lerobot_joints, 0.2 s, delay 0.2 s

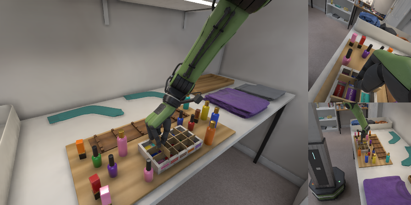R joints -56 49 56 39 59, 29 -524 73, 1 17 -99, 100 -10 -1, 0, tips 15 38 124, 17 50 125, 7 45 63, -10 43 56. Torso joints 900. Base. Camera 257 -228 418, -50 -74 -45, -84 54 3
{"j1.pos": -56.3, "j2.pos": 48.6, "j3.pos": 56.4, "j4.pos": 39.2, "j5.pos": 58.7, "grip.pos": 0, "thumb_x.pos": 15.3, "thumb_y.pos": 37.8, "thumb_z.pos": 124.5, "index_x.pos": 17.0, "index_y.pos": 50.3, "index_z.pos": 125.2, "middle_x.pos": 6.6, "middle_y.pos": 44.9, "middle_z.pos": 62.8, "ring_x.pos": -9.9, "ring_y.pos": 43.4, "ring_z.pos": 55.7, "t1.pos": 899.8, "forward.pos": 0.0, "left.pos": 0.0, "turn_left.pos": 0.0}

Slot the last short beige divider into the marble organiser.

{"j1.pos": -52.0, "j2.pos": 44.9, "j3.pos": 51.6, "j4.pos": 41.0, "j5.pos": 54.1, "grip.pos": 0, "thumb_x.pos": 18.2, "thumb_y.pos": 52.5, "thumb_z.pos": 119.5, "index_x.pos": 17.8, "index_y.pos": 45.0, "index_z.pos": 123.1, "middle_x.pos": 6.6, "middle_y.pos": 44.9, "middle_z.pos": 62.8, "ring_x.pos": -9.9, "ring_y.pos": 43.5, "ring_z.pos": 55.7, "t1.pos": 899.8, "forward.pos": 0.0, "left.pos": 0.0, "turn_left.pos": 0.0}
